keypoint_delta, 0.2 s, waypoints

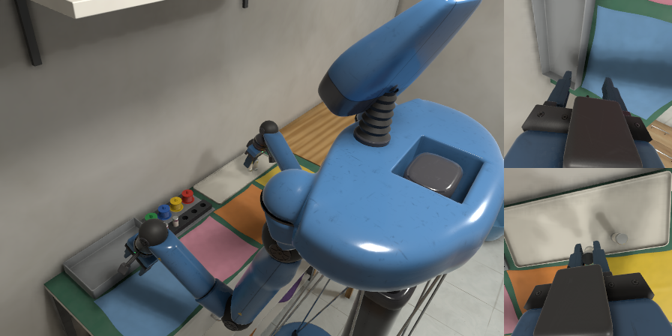R 60 1029 1406, -29 93 23, 62 0 79, 21. L -285 979 791, -35 89 28, 70 45 -55, 60. Base. Camera 1113, 4 60 80, 100 -7 0

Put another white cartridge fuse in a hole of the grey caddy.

R484490478504501505496501496 L500500500 B500500500
